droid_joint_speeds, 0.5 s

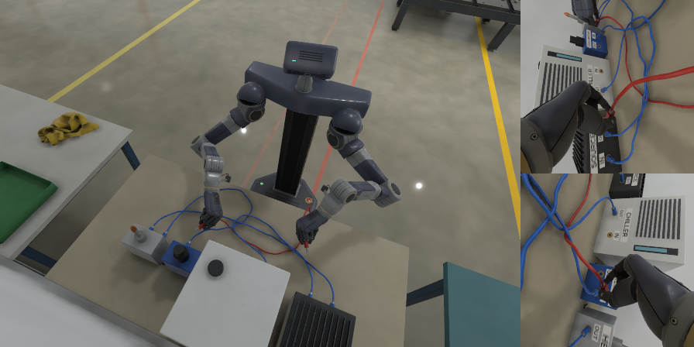R joints 43 58 -60 101 38 -67 -40, 615 -183 108, 65 -35 -67, 47 88 0, 4, tips 16 33 125, 16 60 125, 7 45 63, -10 43 56, -22 42 50. L joints 55 72 -62 107 67 -75 -32, 537 204 134, 47 24 -85, -45 89 0, 4, tips 16 -33 124, 16 -59 125, 7 -45 62, -10 -43 55, -22 -42 51. Torso joints 464. Base. Camera 945 148 1058, -55 -19 -81, -37 93 4

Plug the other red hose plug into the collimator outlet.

[0.01, 0.08, 0.04, -0.21, 0.57, 0.18, -0.58, 1.00, 0.000, 0.000, 0.000, 0.000, 0.000, 0.000, 0.000, 0.000, 0.000, 0.000, 0.000, 0.000, 0.000, 0.000, 0.000, -0.48, -0.02, -0.13, -0.28, -0.11, 0.42, -0.41, 1.00, 0.002, -0.023, -0.014, 0.004, 0.023, -0.014, 0.000, 0.000, 0.000, 0.000, 0.000, 0.000, 0.000, 0.000, 0.000, -0.002, 0.000, 0.000, 0.000]
